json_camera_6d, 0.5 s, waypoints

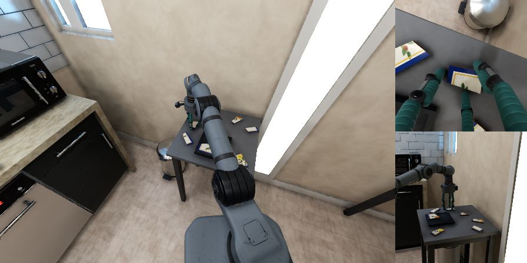R -27 -45 996, -1 65 76, -68 -56 47, 61. Base. Camera 1548, 0 -67 -74
{"arm": {"position": [-0.027, -0.045, 0.996], "rotation": [-0.731, 0.510, -0.452, -0.682, -0.561, 0.469], "gripper": 0.061}, "base": [0.000, 0.000, 0.000]}

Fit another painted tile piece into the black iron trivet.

{"arm": {"position": [-0.028, -0.044, 0.997], "rotation": [-0.732, 0.512, -0.450, -0.681, -0.563, 0.467], "gripper": 0.042}, "base": [0.000, 0.000, 0.000]}
